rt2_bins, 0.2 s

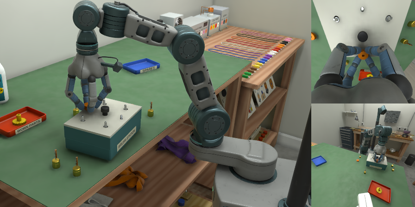R 567 162 1166, 0 0 -100, 81 59 0, 22, tips 0 -20 156, 20 0 157, 0 21 157, -21 0 158. Base. Camera 150 1064 1653, 21 -87 -44, -97 -26 5

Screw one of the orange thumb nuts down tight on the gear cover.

0 128 128 128 128 128 45 243 128 128 128 128 128 128 128 128 128 128 128 128 128 128 128
